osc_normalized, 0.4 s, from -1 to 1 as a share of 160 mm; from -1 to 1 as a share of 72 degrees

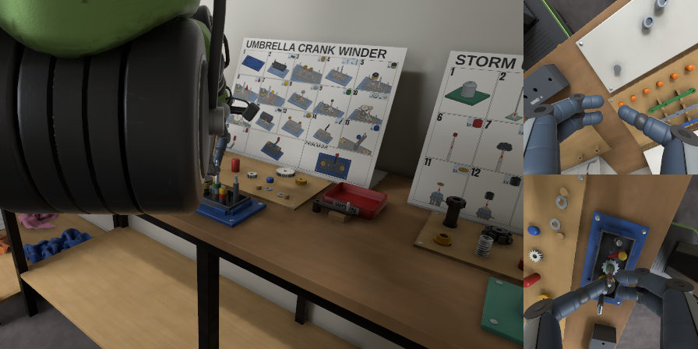R 401 -6 67, 3 -2 -100, -94 -33 -2, 14, tips 0 -16 130, 12 15 131, -12 15 130. L 460 377 109, 0 0 -100, 62 79 0, 17, tips 0 18 129, 12 -17 131, -12 -17 131. Base. Camera -50 -405 302, 78 51 -37, 56 -83 5

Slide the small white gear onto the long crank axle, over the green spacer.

[0.203, 0.021, 0.145, 0.004, 0.003, -0.102, 0.79, 0.000, 0.000, 0.000, 0.000, 0.000, 0.000, 0.000, 0.000, 0.000, 0.000, 0.000, 0.000, 0.000, 0.000, 0.000, 0.74, 0.000, 0.000, 0.000, 0.000, 0.000, 0.000, 0.000, 0.000, 0.000, 0.000, 0.000, 0.000]
